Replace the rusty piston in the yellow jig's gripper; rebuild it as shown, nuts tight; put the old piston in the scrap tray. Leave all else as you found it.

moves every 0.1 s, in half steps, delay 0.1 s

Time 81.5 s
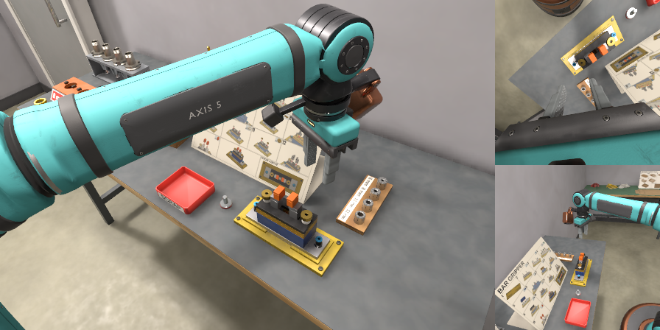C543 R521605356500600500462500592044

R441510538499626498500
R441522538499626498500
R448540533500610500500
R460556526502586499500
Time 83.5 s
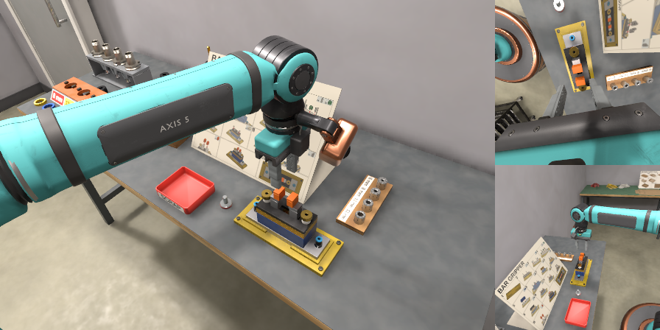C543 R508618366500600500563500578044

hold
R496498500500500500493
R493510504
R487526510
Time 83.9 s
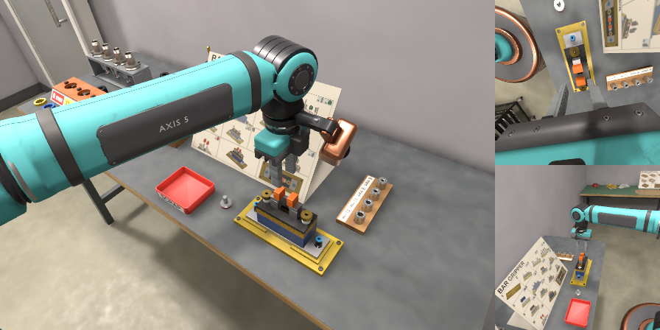C543 R507618366500600500563500578037

R481554516
R477576521
R480584517
R487578510
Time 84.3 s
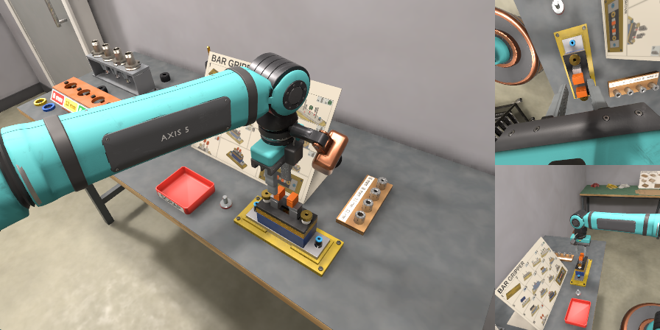C543 R505627368500600500563500578037

R493558504
R497540499
R497520499
hold
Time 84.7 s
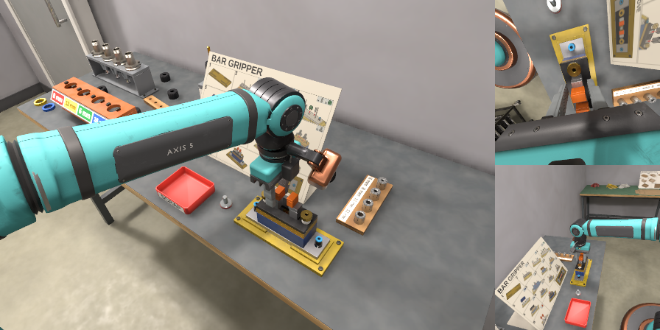C543 R504637369500600500563500578037

hold
hold
R497498499500500500463
hold
hold
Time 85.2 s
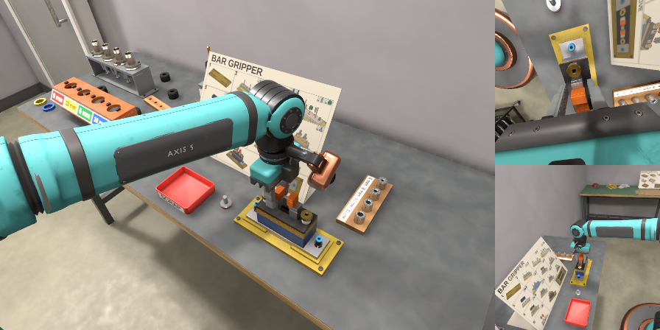C543 R504638369500600500563500578036

hold
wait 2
R501492497
R504486495
R504472495
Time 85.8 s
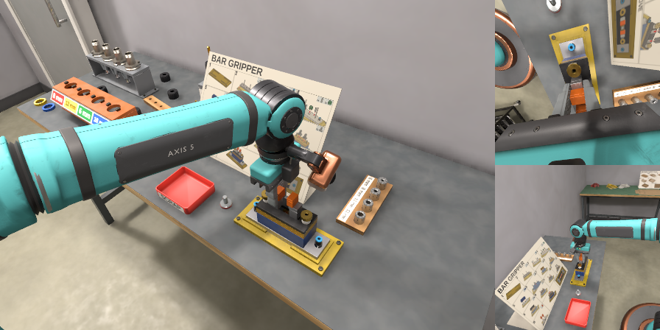C543 R504638369500600500563500578022

R501458497
R503430498
R508410502
R526402508
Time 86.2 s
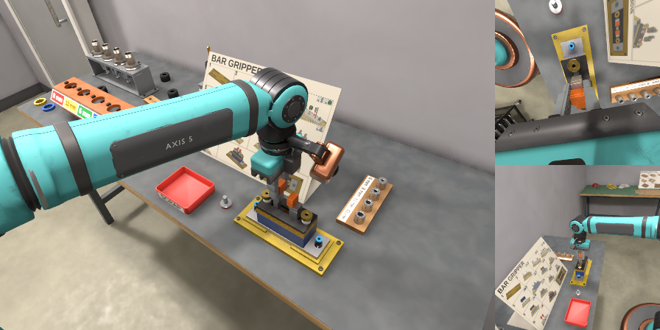C543 R505630369500600500563500578022

R546416519
R576456529
R594502537
R596552536
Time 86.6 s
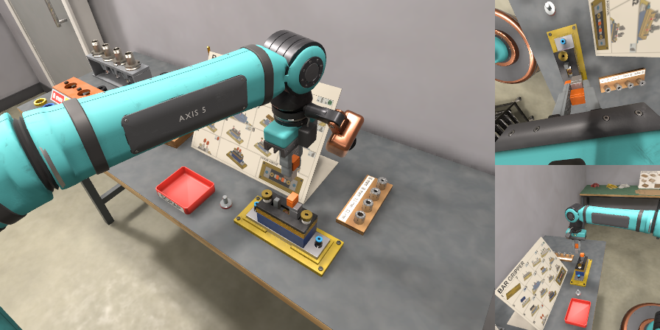C543 R514618372500600500563500578022

R583586530
R560610522
R540622516
R525626511
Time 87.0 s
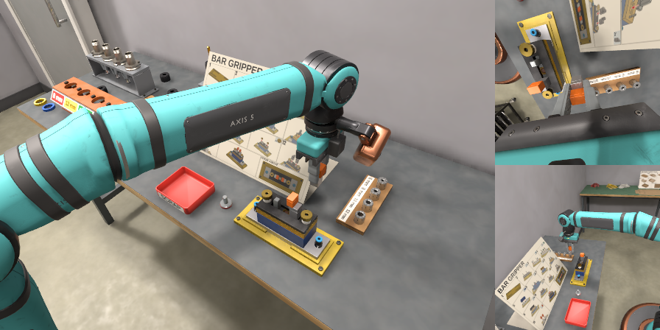C543 R528633378499600500563501578022

R515622505
R507606503
R503586501
R500560500
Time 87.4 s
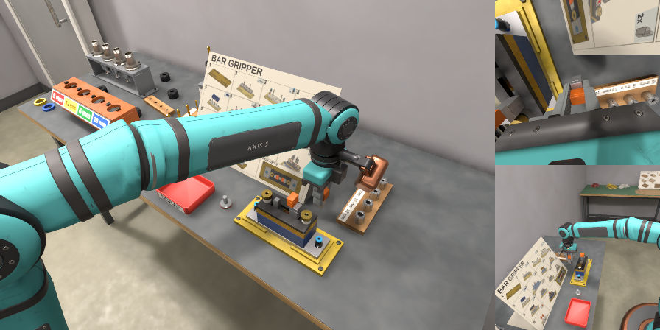C543 R531653379500600500563500578022

R497538499
R496518498
hold
hold
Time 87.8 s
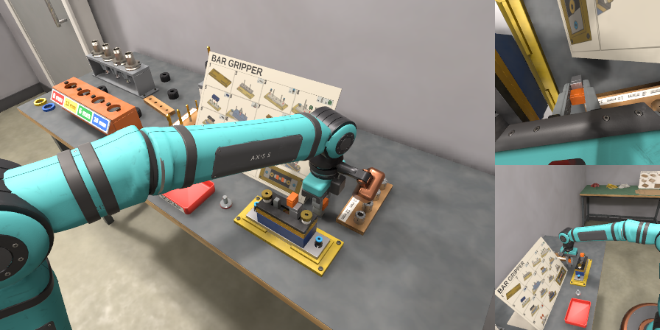C543 R531660379500600500563500578022

hold
R499498498500498500514
hold
hold
R498496501
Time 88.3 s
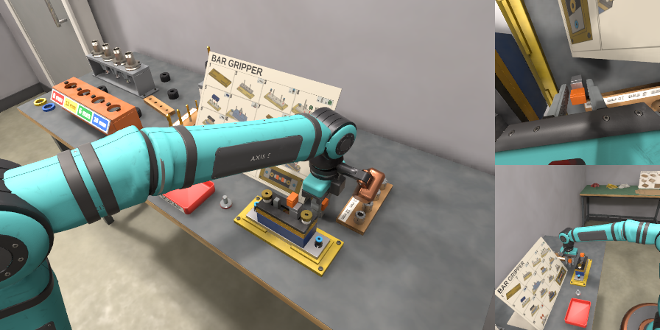C543 R531660379500600500562500578036

hold
hold
hold
R497482499
R497466499
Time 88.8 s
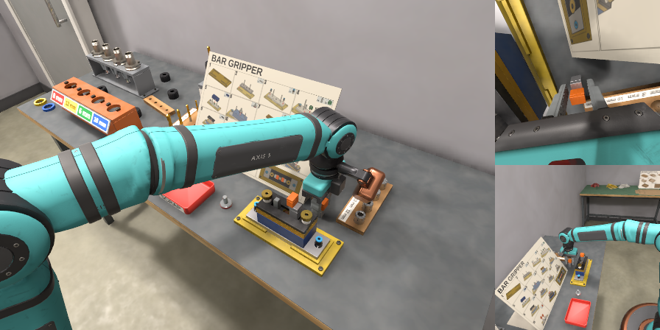C543 R531660379500600500562500578036

R496444498
R496430498
R495410496
R493392492
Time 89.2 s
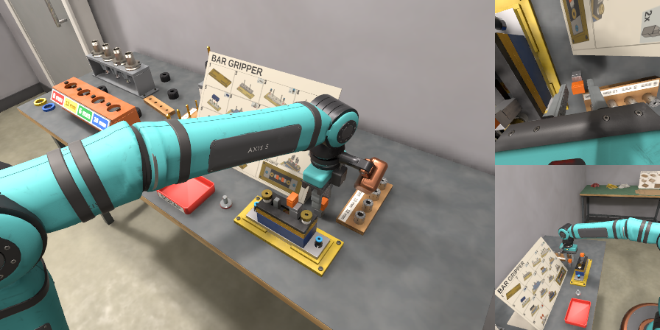C543 R531651379500600500562500578036

R485380486
R474376476
R455384459
R438400444
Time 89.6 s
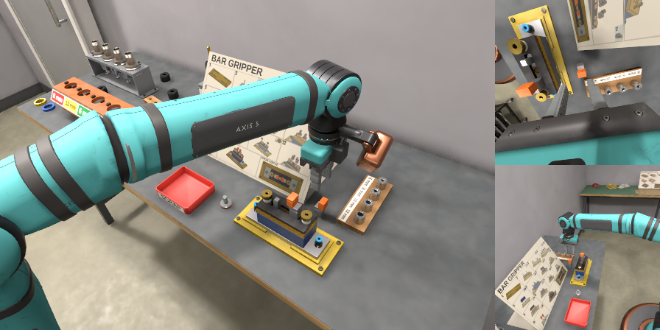C543 R528632376500600500562500578036

R425434433
R424470431
R439518445500502500500
R457556463
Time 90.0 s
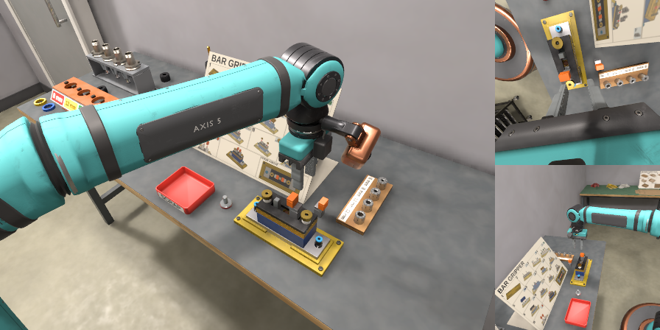C543 R516622366500600500562500578036

R477576481
R488578491
R495560496
R496540498
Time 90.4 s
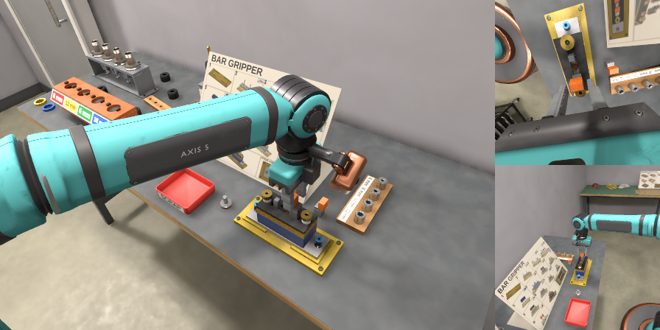C543 R513634363500600500563500578036

R497520499
hold
hold
hold
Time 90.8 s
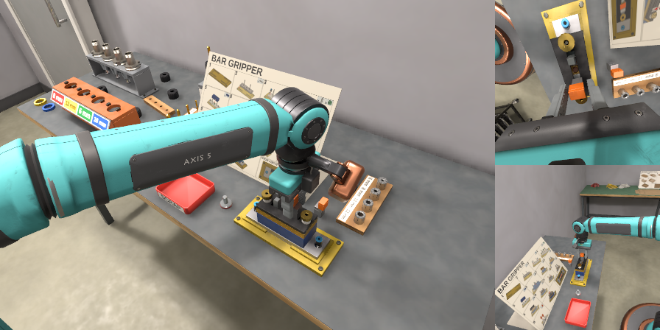C543 R513638362500600500563500578036

R497496499500500500464
hold
hold
hold
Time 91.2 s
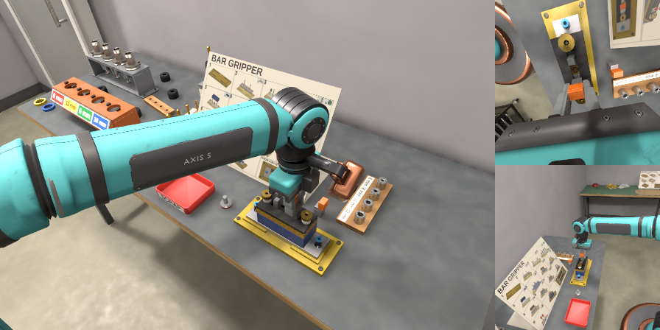C543 R513638362500600500563500578023

R499498498
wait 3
R496490500
R495484503
R495470503
R496460500
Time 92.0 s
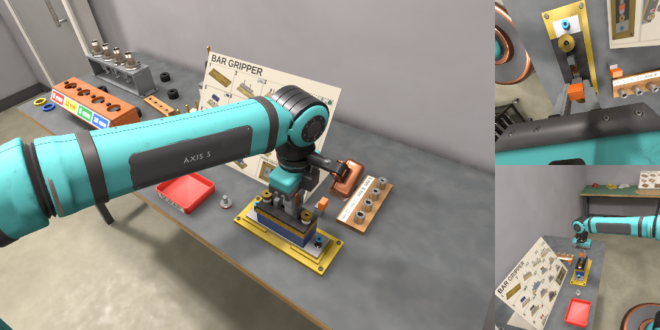C543 R513637363500600500563500578023

R496446493
R498442480
R500456449
R505482418
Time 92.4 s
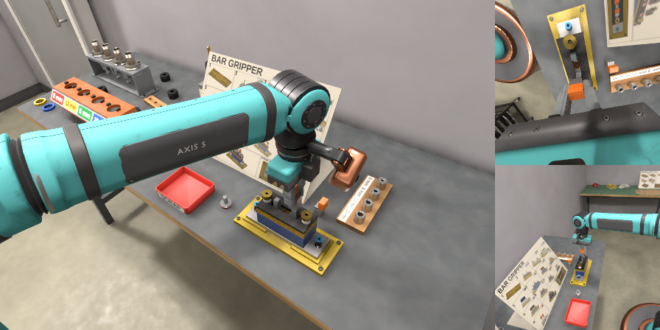C543 R512629361500600500563500578023

R507512391
R507538382
R506566389
R505588406
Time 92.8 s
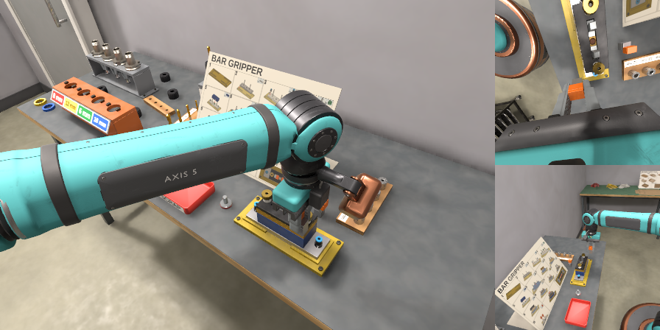C543 R514632344500600501563500578023

R503606431
R502612452
R500604472
R498586485
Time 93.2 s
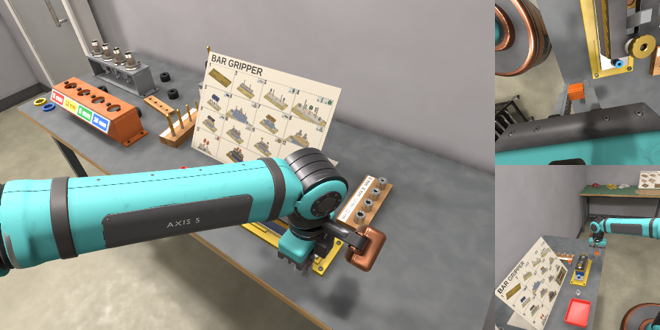C543 R515649333499600500563500578023

R498562492
R498540497
hold
R497506499
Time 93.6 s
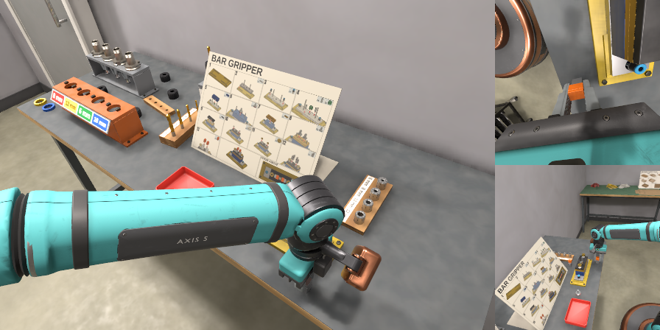C543 R515660332500600500563500578023

hold
hold
hold
R499498498502500499514
hold
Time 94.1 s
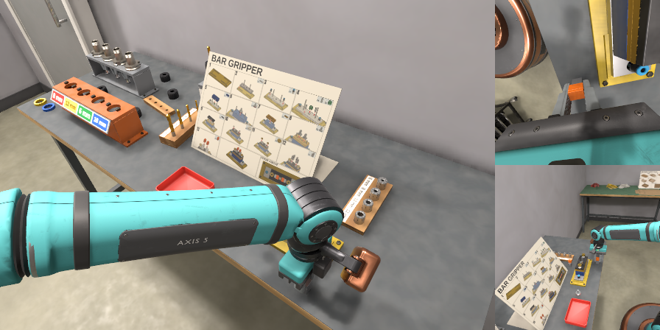C543 R515661332500600500563500578023

hold
R497498499
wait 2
R497482499
R497464499
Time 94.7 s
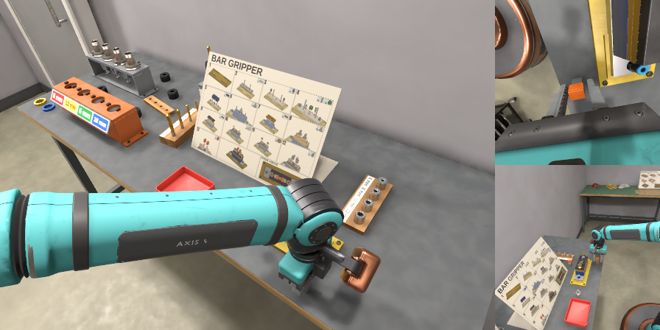C543 R515661332500600501563499578037

R497442499
R498428501
R501408509498508501500
R502396522498520501500
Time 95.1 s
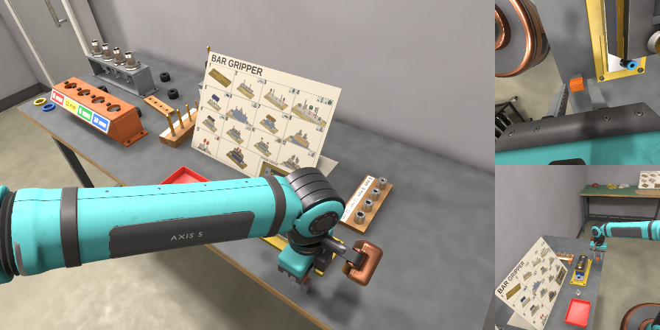C543 R515653332500600501563499578037

R506400552500548500500
R508416584500576500495
R512446607500594500500
R514474613500598500500
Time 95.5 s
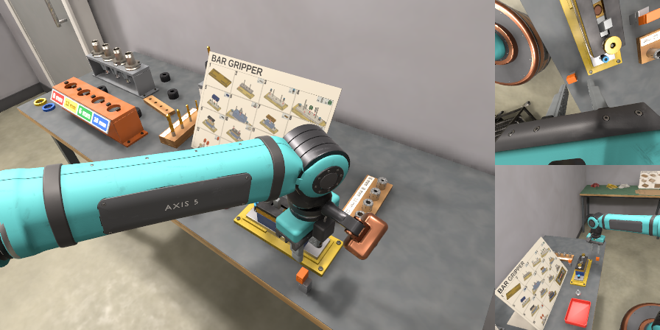C543 R516637339500600500579500561033

R511500596501584502500
R507514570501564502500
R503520540503538501500
R500520519
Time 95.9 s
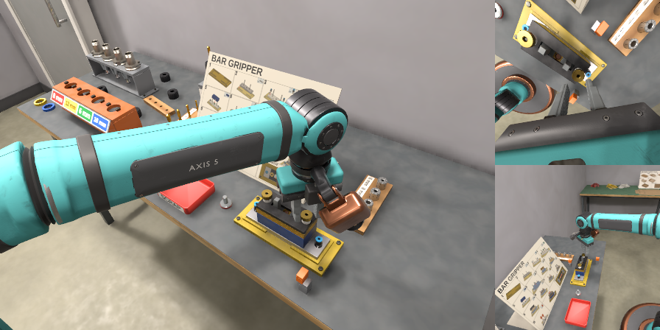C543 R518635355500600500599500515032

R498514504
R497506499500500500500
hold
R497498499500500500468
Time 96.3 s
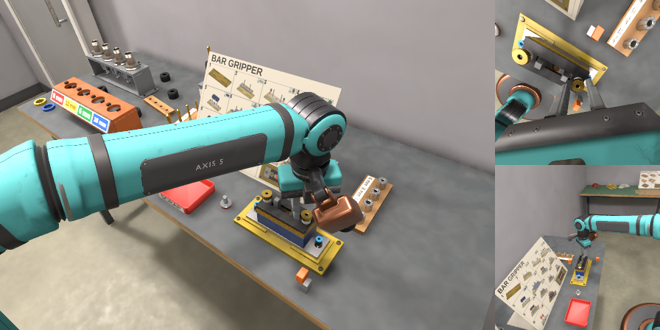C543 R518638358500600500600500508032

hold
hold
hold
hold
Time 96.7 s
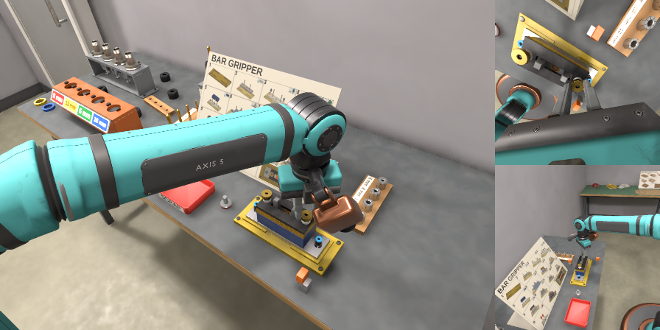C543 R519639358500600500600500508024

hold
R497498499499456498500
R497498499499412498500
R497498499500376500500
R497498499502366499500
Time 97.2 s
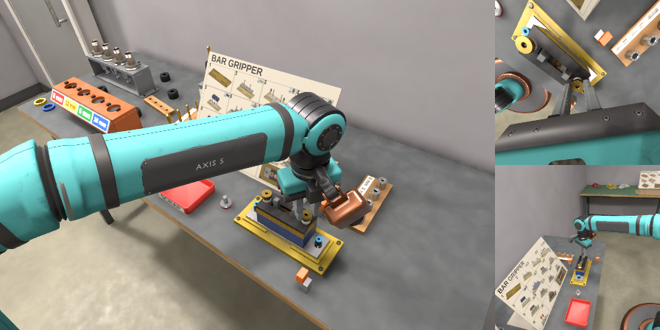C543 R519639358500600500593500536024

R497498499502364499500
R497498499502366499500
R497498499502366499500
R497498499500364500500
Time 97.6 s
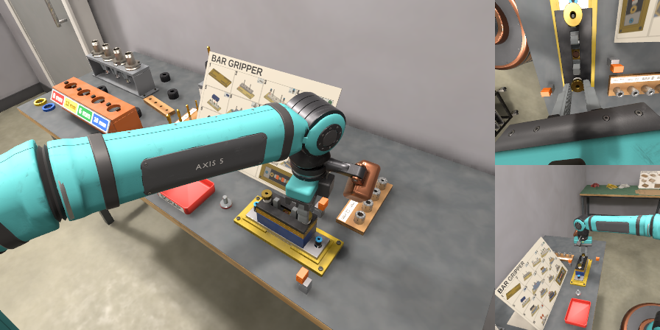C543 R519638358500600500540500592024

R497498499500364500500
R497498499500364500500
R497496499500364500500
R497496499500364500500
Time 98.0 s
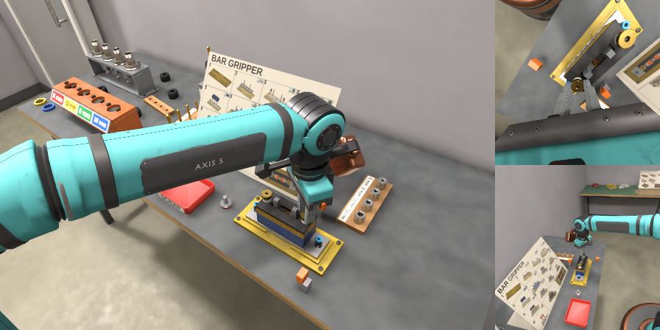C543 R519638358500600500463500593024

R496498498500362500500
R495498496500364500500
R495498496498366501500
R497498495498364501500
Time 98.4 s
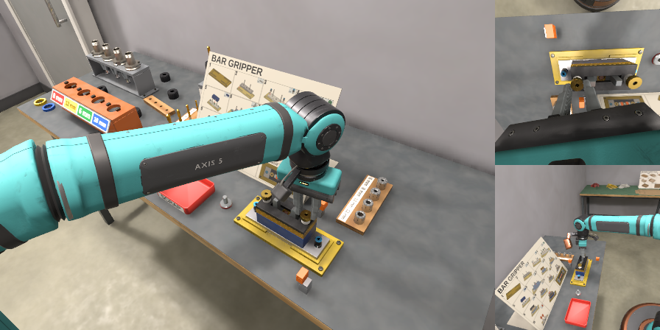C543 R519638358501600501408500538023

R497498495498364501500
R497498495498364501500
R500498496497366499500
R500498496497366499500
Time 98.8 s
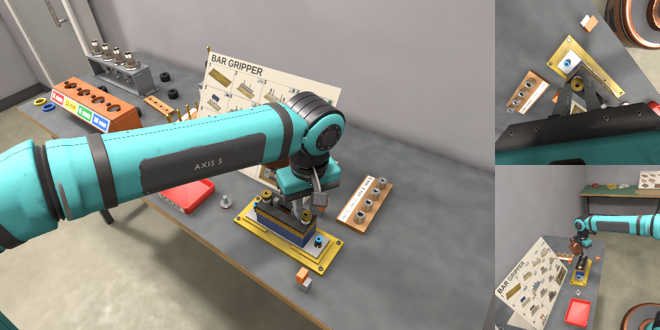C543 R518638358500600501408500461023

R501498495499364498500
R500498496499364498500
R501498497499364498500
R501498497499372498500
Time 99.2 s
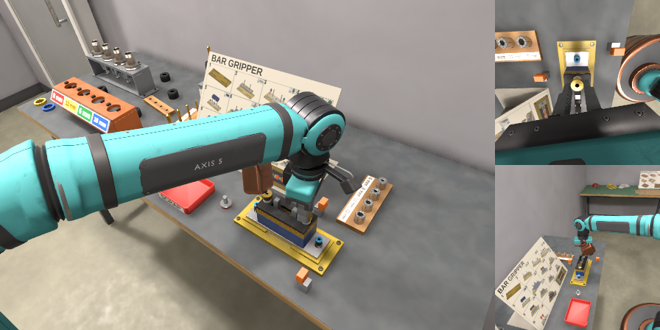C543 R518638358500600500464500407023

R502498499499408498500
R502498499499452498510
R502498499499484498505
hold
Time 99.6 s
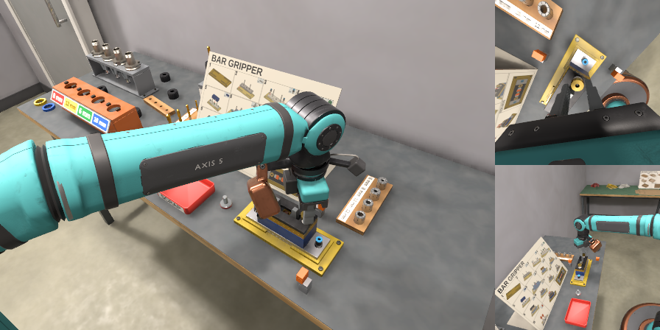C543 R518638358500600500513500401031

R497496499502500499500
R497496499502508499500
R497496499500544500500
R499494498500588500500
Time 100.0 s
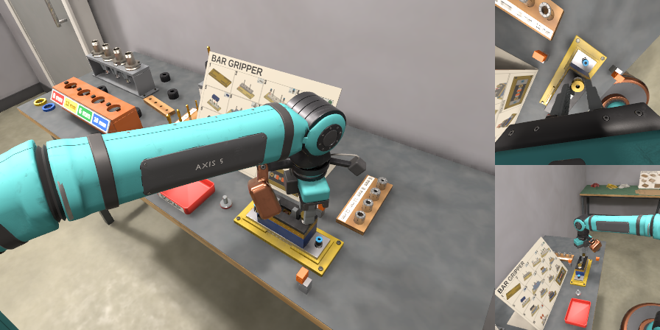C543 R519638358500600500510500401028

R497494499500620500500
R497494499500634500500
R497496499500638500500
R497496499500638500500
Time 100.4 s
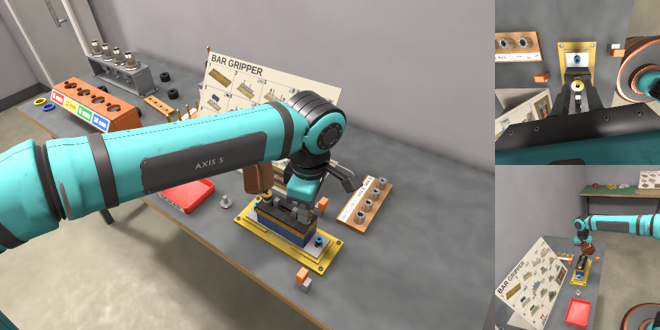C543 R519638358500600500446500416028

R496498498500638500500
R496498498502638499500
R499498498502638499500
R499496498502638499500
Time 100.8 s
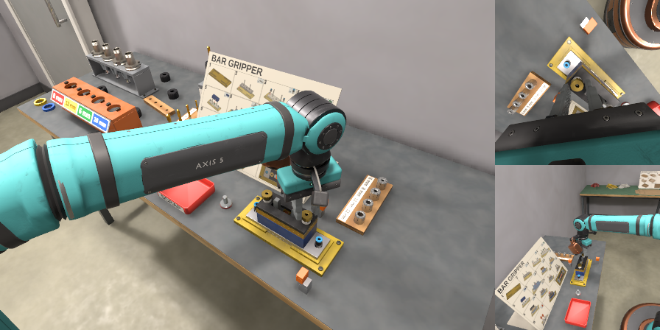C543 R518638358500600500402500481028

R497496499500638500500
R497496499500638500500
R497498499500638500500
R497498499500638500500
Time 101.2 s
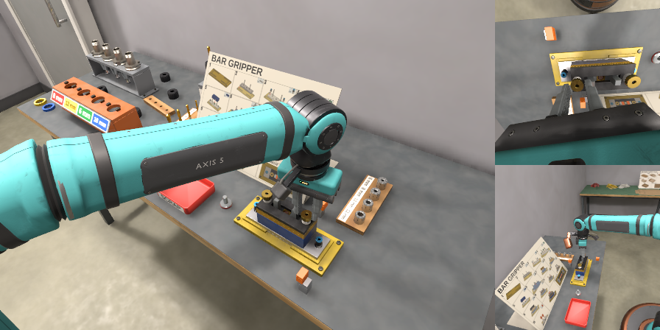C543 R519638358500600500418500558028

R497498499499638498500
R497496499499638498500
R497496499499638498500
R497496499500638500500
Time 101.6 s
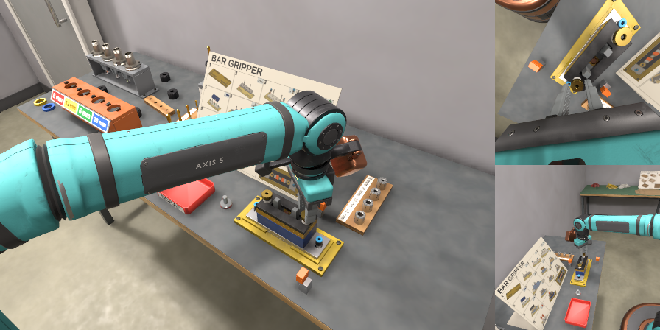C543 R519638358500600500486500599028

R497498499500638500500
R499498498500638500500
R499498498500638500500
R497498499500638500500
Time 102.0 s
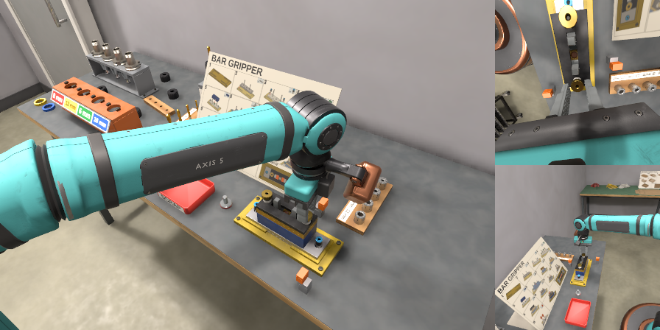C543 R519638358500600500562500579028

R497498499500638500500
R497498499500638500500
R497498499498638501500
R497500499498630501500
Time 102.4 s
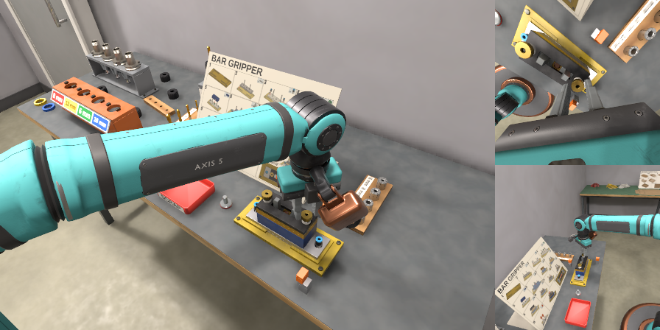C543 R519638358500600501600500510028

R497500499500594500500
R499498498500550500500
hold
hold
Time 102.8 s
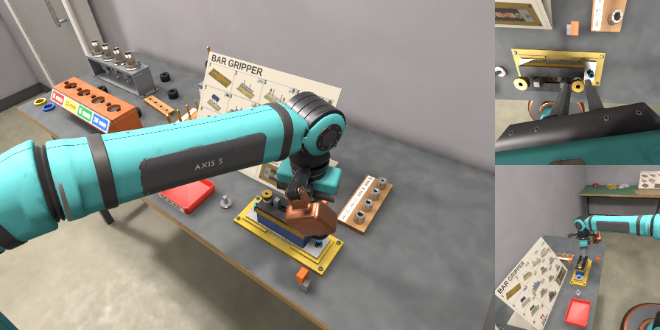C543 R519638358500600500592500460028

R497498499
R497498499500500500472
hold
hold
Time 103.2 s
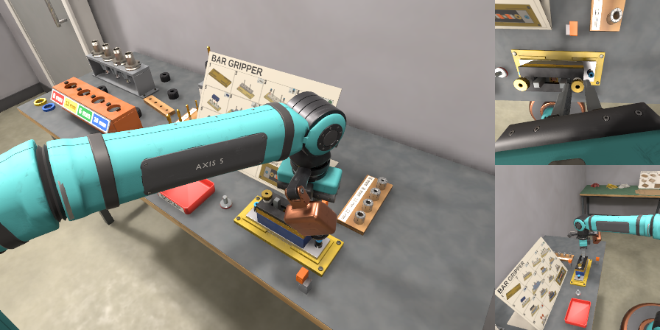C543 R519638358500600500591500459024

hold
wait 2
R497498499500454500500
R497496499500406500500
R497496499500370500500
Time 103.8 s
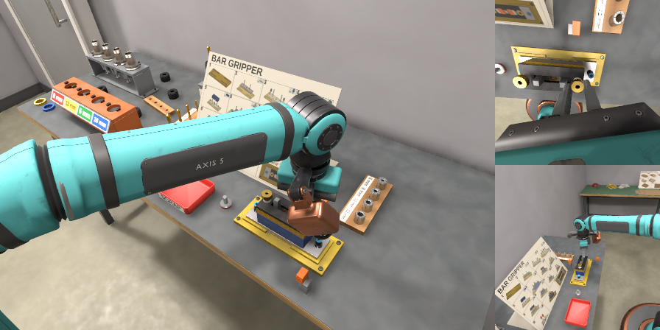C543 R519638358500600500596500471023

R497496499500360500500
R497496499502358499500
R497496499502358499500
R497496499502358499500
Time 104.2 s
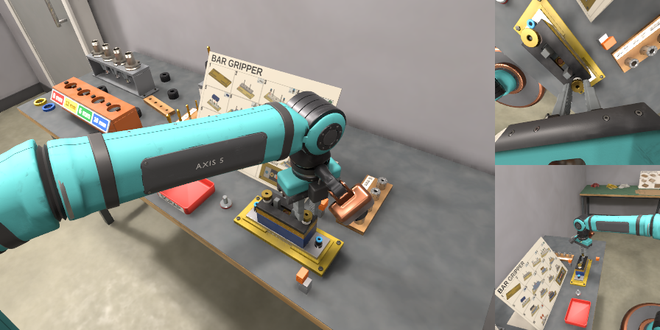C543 R519638358500600500587500549023

R497496499500358500500
R497496499500358500500
R497496499502358499500
R497496499502358499500
